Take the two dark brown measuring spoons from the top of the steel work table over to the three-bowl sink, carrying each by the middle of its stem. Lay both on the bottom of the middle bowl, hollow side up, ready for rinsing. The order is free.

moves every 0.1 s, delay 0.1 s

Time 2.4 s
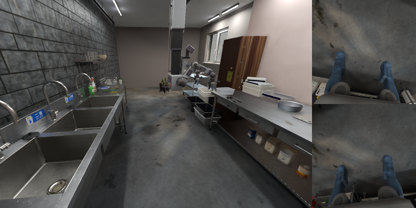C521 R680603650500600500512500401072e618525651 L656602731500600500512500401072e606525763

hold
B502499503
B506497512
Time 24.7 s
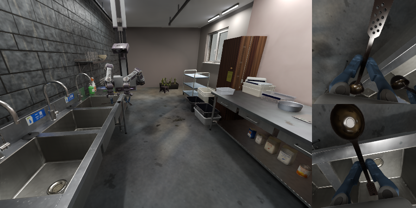C521 R372620572500600500517500401007e363528622 L414621580500600500415500447007e443542633

B490441483
B491444483
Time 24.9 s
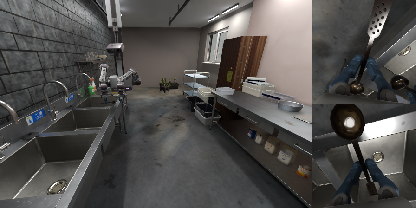C521 R357620571500600500515500401007e349528621 L399621578500600499414500450007e429542630

B493447484
B494450485
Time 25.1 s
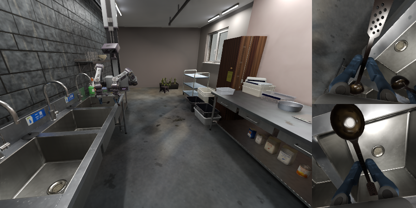C521 R339620570500600500512500401007e330528620 L381621576500600500412500452007e410542626

B494453487
B495456487
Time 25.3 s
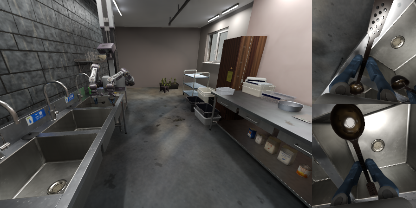C521 R330620569500600500510500401007e324528620 L373621574500600499411500453007e405542625

B496459488
B497463489
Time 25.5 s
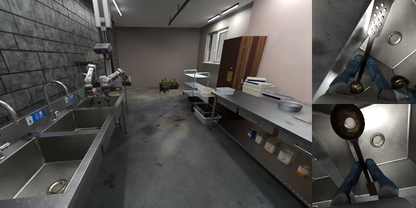C521 R319620569500600500508500400007e314528619 L362621573500600500411500455007e394542623

B497466490
B498470491
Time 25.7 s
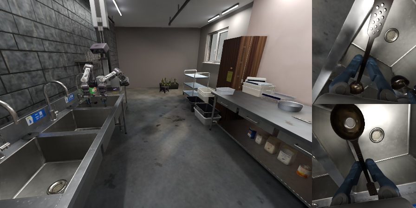C521 R308620568500600500507500400007e301528619 L351621572500600500410500457007e382542620

B498474493
B499478494
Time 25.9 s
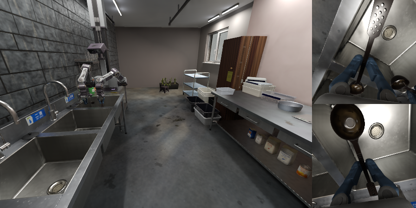C521 R301620568500600500506500400007e295528619 L344621571500600500409499458007e376542619

B499482495
B500486496
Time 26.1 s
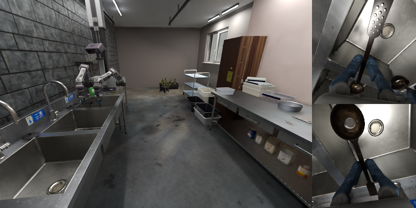C521 R297620567500600500505500400007e291528618 L339621570500600500409500458007e371542618

B500490497
B500494498
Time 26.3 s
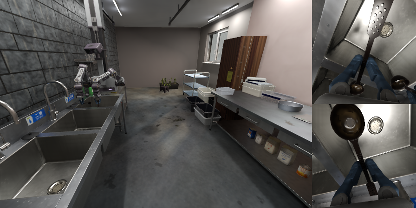C521 R294620567500600500504500400007e289528618 L337621570500600500409499459007e370542618

hold
hold
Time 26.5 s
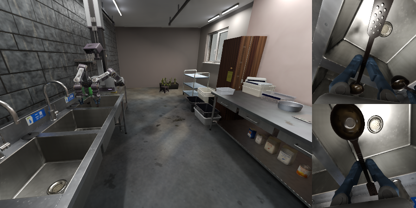C521 R293620567500600500504500400007e287528618 L336621570500600500409499459007e368542618

hold
hold
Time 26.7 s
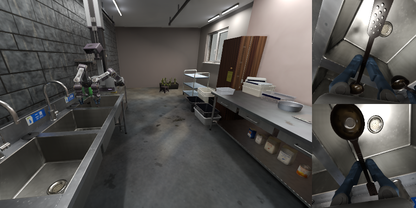C521 R294620567500600500504500400007e288528618 L336621570500600500409500459007e368542618

hold
R500501500 L500501500
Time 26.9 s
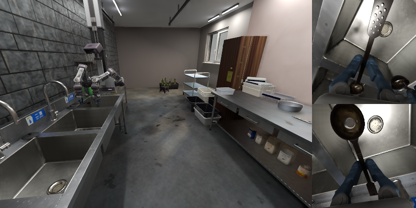C521 R293620567500600500504500400007e288528618 L336621570500600500409499459007e368542618

R500505500e500505500 L500505500e500505500
R500513500e500513500 L500513500e500513500
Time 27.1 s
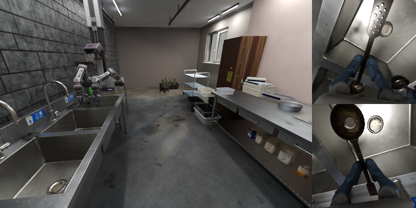C521 R293621567500600500504500400007e288528618 L336621570500600499409499459007e368542618

R500522500e500522500 L500522500e500522500
R500531500e501529498 L500531500e500529499
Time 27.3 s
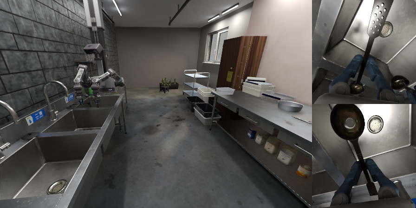C521 R293624567500600500504500400007e288531618 L336624570500600500409499459007e368545618

R500534500e501531498 L500534500e500532498
R500534500e501531498 L500534500e500532498
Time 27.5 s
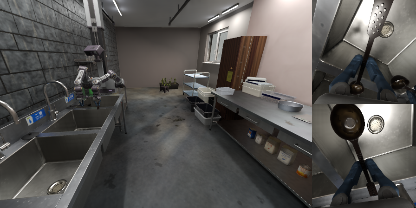C521 R293627567500600500504500400007e288533618 L336628570500600500409500459007e368547618

R500531500e500530499 L500531500e500530499
R500530500e500529500 L500530500e500529500
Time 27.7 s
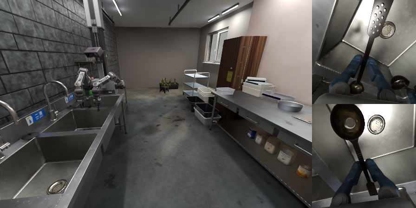C521 R293634567500600500504500400007e288541617 L336634570500600500409500459007e368554617

R500529500e500529500 L500529500e500528500
R500528500e500528500 L500528500e500528500
